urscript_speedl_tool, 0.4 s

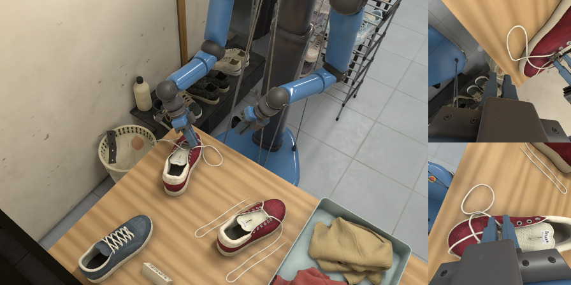R -57 1131 826, 42 82 -39, -13 -37 -92, 13. L 119 1132 882, -53 85 1, -84 -52 -15, 13. Base. Camera 2039, 1 81 59, 100 -2 0

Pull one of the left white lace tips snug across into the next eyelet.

speedl(in_tool([-0.006, 0.000, 0.033, -0.05, 0.12, 0.01]), a=5) # right
rq_move(220) # right
speedl(in_tool([0.000, 0.000, 0.000, 0.00, 0.00, 0.00]), a=5) # left
rq_move(221) # left
set_base([0.000, 0.000, 0.000])
